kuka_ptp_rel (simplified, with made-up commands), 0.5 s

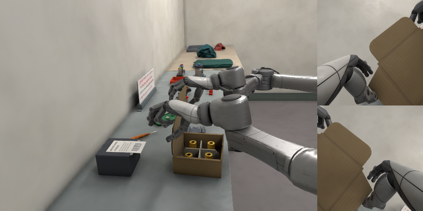R joints 77 50 -65 110 15 -66 76, 770 -79 180, 64 8 -76, 74 19 64, 54, tips 13 15 134, 26 85 135, 7 85 135, -11 43 71. L joints 84 69 -80 112 16 -48 87, 774 185 182, 64 -9 -76, -74 19 -64, 53, tips 13 -15 134, 25 -85 136, 7 -85 135, -11 -43 71. Torso joints 553. Base. Camera 577 870 509, 27 -91 -33, -96 -26 -7

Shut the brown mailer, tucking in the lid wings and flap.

R: PTP_REL {A1 -1.96, A2 0.75, A3 1.40, A4 5.45, A5 -0.05, A6 -1.01, A7 3.34}
R: GRIP(50.6)
R: SET_thumb({thumb_x -0.2, thumb_y 0.7, thumb_z -1.0})
L: PTP_REL {A1 -2.32, A2 2.12, A3 1.93, A4 5.41, A5 -0.91, A6 0.36, A7 3.41}
L: GRIP(50.5)
L: SET_thumb({thumb_x 0.9, thumb_y -1.1, thumb_z 0.1})
